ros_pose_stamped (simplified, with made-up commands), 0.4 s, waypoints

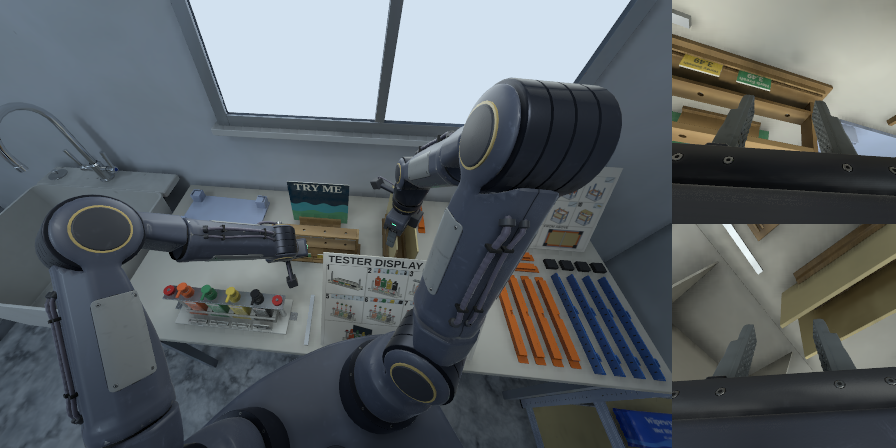R 348 -361 212, 0 0 -100, 50 -87 0, 55. L 474 -77 111, 40 -9 -91, 24 97 1, 56. Base. Head -25 52. Camera 41 -33 798, 56 -26 -79, -42 -91 0
right_pose: {position: {x: 0.3481, y: -0.3613, z: 0.2118}, orientation: {x: -0.966, y: -0.259, z: 0.000, w: 0.000}}
right_gripper: {position: 0.0551}
left_pose: {position: {x: 0.4736, y: -0.0775, z: 0.1109}, orientation: {x: 0.120, y: 0.970, z: -0.022, w: 0.209}}
left_gripper: {position: 0.0563}
base: {forward: 0.0000, left: 0.0000, turn_left: 0.000}
head: {pan: -0.435, tilt: 0.909}

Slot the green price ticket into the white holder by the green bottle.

right_pose: {position: {x: 0.3480, y: -0.3598, z: 0.2118}, orientation: {x: -0.966, y: -0.258, z: 0.000, w: -0.001}}
left_pose: {position: {x: 0.4892, y: -0.1163, z: 0.0782}, orientation: {x: 0.253, y: 0.939, z: -0.059, w: 0.227}}
base: {forward: 0.0000, left: -0.0001, turn_left: 0.000}
head: {pan: -0.433, tilt: 0.909}
